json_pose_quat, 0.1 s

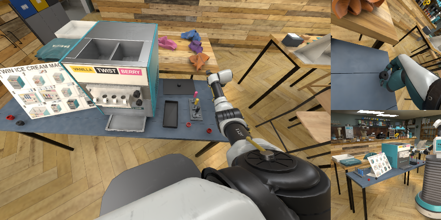R 545 -621 745, -1 0 -100, 61 -79 -1, 13, tips 15 27 124, 15 66 125, 6 43 67, -10 40 59, -21 40 54. Base. Head -20 52. Camera 105 -31 1363, 51 -21 -84, -34 -94 3
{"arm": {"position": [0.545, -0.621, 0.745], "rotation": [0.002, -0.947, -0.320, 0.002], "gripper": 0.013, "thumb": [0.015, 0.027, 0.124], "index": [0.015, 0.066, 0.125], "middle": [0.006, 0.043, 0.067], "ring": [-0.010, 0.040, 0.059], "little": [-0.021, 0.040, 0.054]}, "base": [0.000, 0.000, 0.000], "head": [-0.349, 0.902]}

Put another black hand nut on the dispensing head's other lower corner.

{"arm": {"position": [0.546, -0.621, 0.756], "gripper": 0.000, "thumb": [0.016, 0.037, 0.121], "index": [0.016, 0.057, 0.122], "middle": [0.006, 0.043, 0.065], "ring": [-0.010, 0.040, 0.058], "little": [-0.021, 0.041, 0.052]}}
